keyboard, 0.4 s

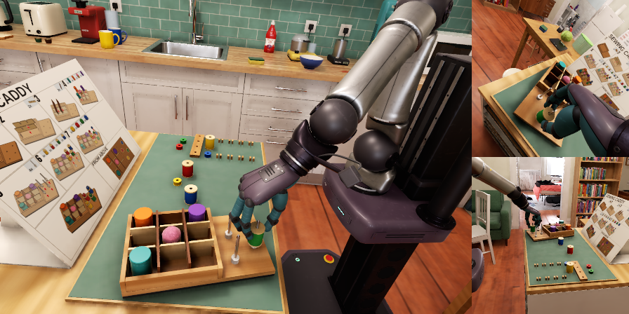R 77 382 377, 0 100 0, -95 0 -31, 25, tips 14 25 125, 25 65 126, 6 66 125, -10 43 56, -22 42 51. Base. Camera 1310, 5 52 85, 100 -10 0

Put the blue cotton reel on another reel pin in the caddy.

> z15 thumb 1 -5 -1 index -1 9 -1 middle -1 6 0 ring 0 -3 8 little 0 -2 6
